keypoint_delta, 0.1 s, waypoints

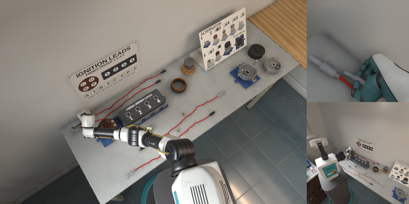R -459 1377 504, -2 100 -6, -62 3 78, 0, tips 18 33 106, 19 53 108, 7 43 69, -10 40 61, -21 40 55. Base. Camera 1374, -1 90 43, 100 1 0

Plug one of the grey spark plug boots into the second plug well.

R502502500500501500500501500t502516491i505480486m500500498r500501496l500500498
